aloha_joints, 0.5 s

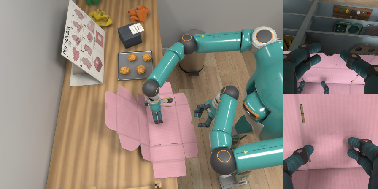R joints 92 39 -66 72 87 -95 -35, 547 -108 28, -13 -1 -99, 7 100 -2, 60, tips 0 -39 146, 12 37 146, -12 38 147. L joints 97 25 -80 125 57 -99 25, 353 -39 27, 42 -2 -91, 6 100 0, 33, tips 0 26 146, 12 -24 146, -12 -25 146. Torso joints 447. Base. Camera 653 468 1115, -3 -54 -84, -99 15 -5
[1.688, 0.438, -1.403, 2.177, 0.987, -1.724, 0.438, 0.26, 0.000, 0.026, 0.146, 0.012, -0.024, 0.146, -0.012, -0.025, 0.146, 1.606, 0.679, -1.152, 1.251, 1.527, -1.664, -0.604, 0.48, 0.000, -0.039, 0.146, 0.012, 0.037, 0.146, -0.012, 0.038, 0.147, 0.447, 0.000, 0.000, 0.000]

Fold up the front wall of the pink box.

[1.687, 0.439, -1.404, 2.176, 0.986, -1.722, 0.437, 0.27, 0.000, 0.026, 0.146, 0.012, -0.025, 0.146, -0.012, -0.025, 0.146, 1.590, 0.673, -1.155, 1.247, 1.514, -1.645, -0.608, 0.48, 0.000, -0.039, 0.145, 0.012, 0.038, 0.146, -0.012, 0.038, 0.147, 0.447, 0.000, 0.000, 0.000]
